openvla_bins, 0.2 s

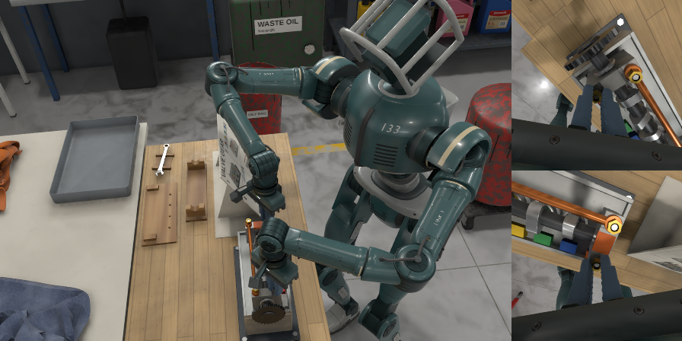R 31 136 1430, 5 73 69, -61 -52 60, 12. L 49 291 1266, 5 72 69, -71 -46 53, 12. Base. Camera 1257, -5 -73 -68

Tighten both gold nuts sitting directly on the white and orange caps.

128 128 128 133 190 187 0 129 128 128 132 190 188 0 128 128 128
